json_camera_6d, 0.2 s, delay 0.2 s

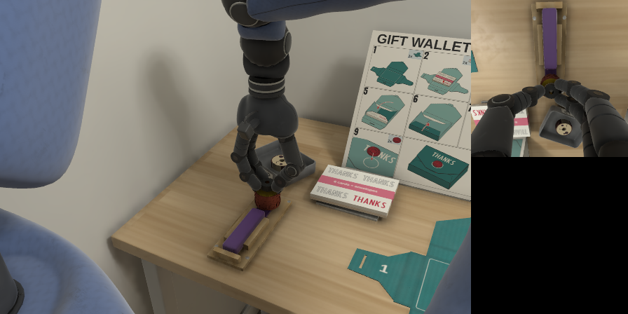R 62 43 828, 6 84 53, -82 -27 51, 17, tips 0 -20 176, 15 18 178, -15 21 178. Camera 553, -6 -84 -53
{"arm": {"position": [0.062, 0.043, 0.828], "rotation": [-0.571, 0.465, -0.677, -0.819, -0.266, 0.508], "gripper": 0.017, "thumb": [0.000, -0.020, 0.176], "index": [0.015, 0.018, 0.178], "middle": [-0.015, 0.021, 0.178]}}

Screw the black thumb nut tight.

{"arm": {"position": [0.060, 0.044, 0.827], "rotation": [-0.955, 0.197, -0.222, -0.292, -0.494, 0.819], "gripper": 0.002, "thumb": [0.000, -0.011, 0.173], "index": [0.015, 0.011, 0.175], "middle": [-0.015, 0.013, 0.175]}}
